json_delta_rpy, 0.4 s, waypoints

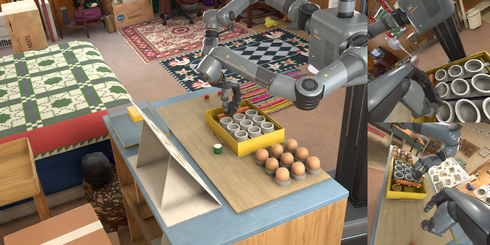R 543 -187 963, 0 0 -100, 48 88 0, 9, tips 17 29 123, 25 64 125, 6 44 75, -13 40 66. L 541 59 910, 0 -1 -100, 79 61 -1, 44, tips 17 -15 124, 26 -76 125, 6 -76 124, -14 -43 56. Base. Camera 950 1445 1704, -13 -85 -51, -98 20 -9

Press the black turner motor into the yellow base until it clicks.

{"right": {"position": {"x": -0.3, "y": 0.1, "z": -0.3}, "grip": 0.10, "thumb": {"thumb_x": 0.1, "thumb_y": -0.2, "thumb_z": 0.0}, "index": {"index_x": -0.3, "index_y": -0.1, "index_z": 0.0}, "middle": {"middle_x": 0.0, "middle_y": 0.0, "middle_z": -0.4}, "ring": {"ring_x": -0.2, "ring_y": 0.1, "ring_z": -0.4}}, "left": {"position": {"x": -15.8, "y": -65.0, "z": -7.6}, "rotation": {"roll": -0.4, "pitch": -0.2, "yaw": -23.0}, "grip": 0.31, "thumb": {"thumb_x": 1.6, "thumb_y": -20.8, "thumb_z": -3.9}, "index": {"index_x": -0.9, "index_y": 11.4, "index_z": -1.9}, "middle": {"middle_x": 0.0, "middle_y": 10.6, "middle_z": -2.8}, "ring": {"ring_x": 0.1, "ring_y": -0.1, "ring_z": 0.0}}}
